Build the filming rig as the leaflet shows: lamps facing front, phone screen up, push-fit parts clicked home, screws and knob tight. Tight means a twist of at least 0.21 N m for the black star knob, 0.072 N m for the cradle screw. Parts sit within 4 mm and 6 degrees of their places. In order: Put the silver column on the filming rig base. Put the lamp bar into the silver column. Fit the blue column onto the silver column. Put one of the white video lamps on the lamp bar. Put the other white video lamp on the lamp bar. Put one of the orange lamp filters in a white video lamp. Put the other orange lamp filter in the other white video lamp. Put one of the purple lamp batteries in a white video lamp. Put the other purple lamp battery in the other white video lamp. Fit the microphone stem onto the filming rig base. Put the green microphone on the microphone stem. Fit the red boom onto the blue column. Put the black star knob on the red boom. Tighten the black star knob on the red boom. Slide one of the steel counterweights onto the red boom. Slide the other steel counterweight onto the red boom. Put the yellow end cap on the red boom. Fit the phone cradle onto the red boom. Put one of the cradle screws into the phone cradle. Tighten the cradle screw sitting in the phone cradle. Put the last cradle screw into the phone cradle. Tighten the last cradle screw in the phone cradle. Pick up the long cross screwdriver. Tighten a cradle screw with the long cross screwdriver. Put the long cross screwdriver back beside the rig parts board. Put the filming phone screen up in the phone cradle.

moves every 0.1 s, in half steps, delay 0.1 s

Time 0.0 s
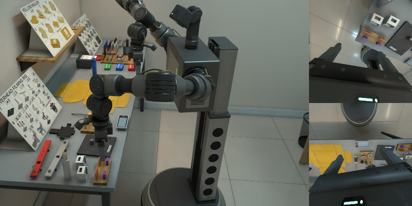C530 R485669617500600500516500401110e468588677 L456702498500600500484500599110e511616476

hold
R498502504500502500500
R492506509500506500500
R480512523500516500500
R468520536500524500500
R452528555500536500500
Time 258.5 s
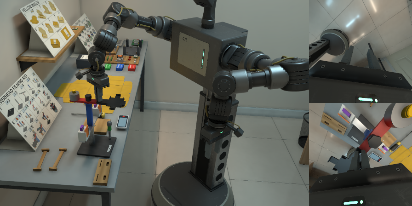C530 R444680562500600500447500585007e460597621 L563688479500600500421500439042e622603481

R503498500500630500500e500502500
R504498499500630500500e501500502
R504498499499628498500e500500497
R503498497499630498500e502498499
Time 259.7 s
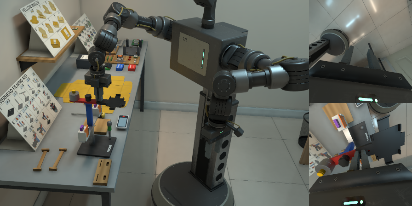C530 R444680563500600501589501454007e460597621 L563688479500600500421500439042e622603481

R500498497497604500500
R500498497497558500500
hold
hold
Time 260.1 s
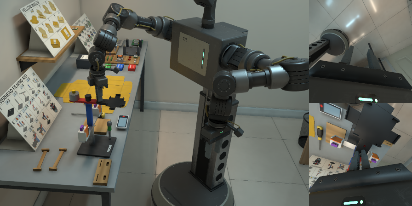C530 R444680563500600500549500413007e459598622 L563688479500600500421500439042e622603481

R500498497500498500500
hold
hold
R500498497500498500510
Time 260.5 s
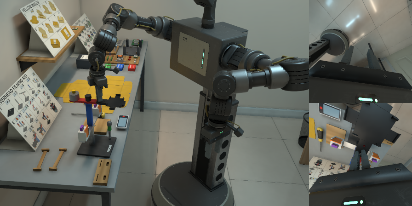C530 R444680563500600500549500413007e459598621 L563688479500600500421500439042e622603481

R500498497500498500507
hold
hold
R498500501498492501500
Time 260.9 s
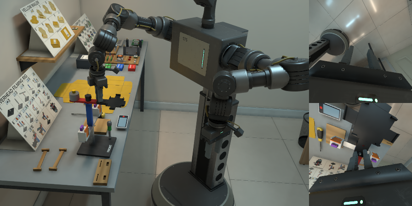C530 R444680562500600501549500413014e459598621 L563688479500600500421500439042e622603481

R498500501498452501500
R498500501500406500500e511476501
R500500500500378500500
R500498500500372500500
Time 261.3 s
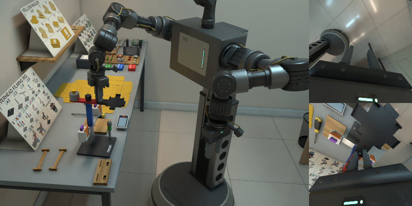C530 R444680562500600500579500439014e461595621 L563688479500600500421500439042e622603481

R501500502500372500500
R498500501500370500500e510484499
R500500500500370500500e506492498
R500498500500370500500e502498499
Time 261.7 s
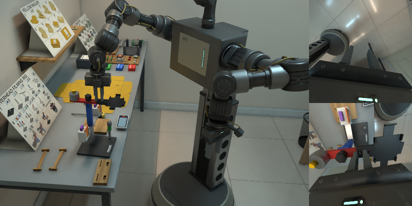C530 R444680562500600500598500520014e463592621 L563688479500600500421500439042e622603481

R502498499500370500500e500500500
R500500500500372500500e500502500
R500500500500372500500e503498500
R498500501500370500500e503496500
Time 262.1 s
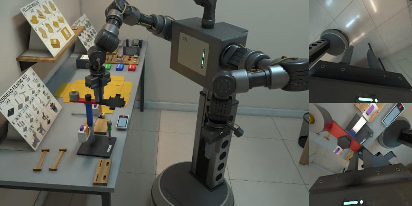C530 R444680562500600500548500588014e463592621 L563688479500600500421500439042e622603481

R501500502500370500500e500498500
R501500502500370500500e497504500
R500500500500370500500e498502501
R500500500500370500500e501498502
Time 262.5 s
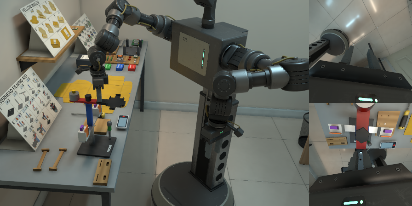C530 R444680562500600500464500593014e463592621 L563688479500600500421500439042e622603481

R500500500500370500500e501498502
R500500500500370500500e500500503
R498498501500372500500e498502501
R498500501500372500500e498500501
